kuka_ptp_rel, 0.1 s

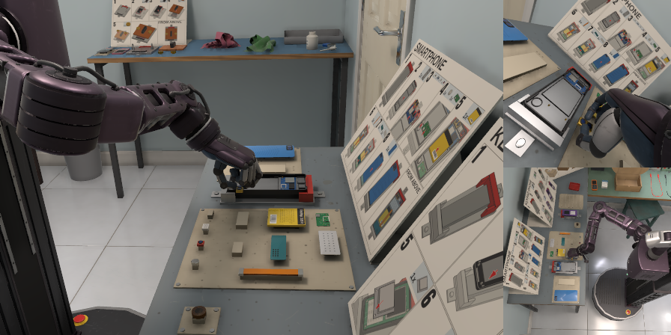R joints 81 41 -103 121 33 -74 90, 480 -77 839, 4 0 -100, 100 6 4, 3, tips 15 28 90, 16 49 92, 5 37 56, -8 35 50, -18 34 46. Torso joints 612. Base. Camera 610 -838 1234, -13 90 -41, 99 12 -4

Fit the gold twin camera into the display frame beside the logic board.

PTP_REL {A1 -0.67, A2 -3.16, A3 0.71, A4 -5.06, A5 -0.51, A6 1.51, A7 -0.84}
GRIP(0.0)
SET_torso({t1 2.3})
